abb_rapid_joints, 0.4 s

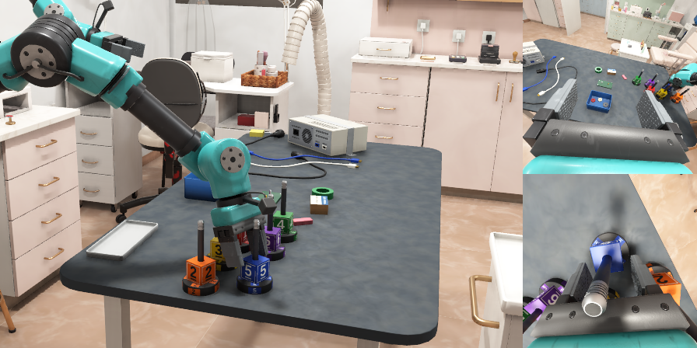R joints 23 49 77 -49 38 -112, 714 -614 60, 18 -28 -94, -84 -55 0, 62. L joints -33 18 125 23 -34 145, 574 18 383, 88 -41 -22, -43 -90 -2, 94. Camera 392 -1702 563, 29 91 -29, 96 -29 3
T_ROB_R: MoveAbsJ [22.8,49.4,77.1,-49.4,38.1,-112.1], vmax, fine, tool0;
T_ROB_R: g_MoveTo 61.6;
T_ROB_L: MoveAbsJ [-32.9,18.2,124.7,22.5,-34.3,145.2], vmax, fine, tool0;
T_ROB_L: g_MoveTo 94.0;

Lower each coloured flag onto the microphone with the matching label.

T_ROB_R: MoveAbsJ [20.0,42.8,78.4,-45.3,43.4,-115.5], vmax, fine, tool0;
T_ROB_R: g_MoveTo 93.6;
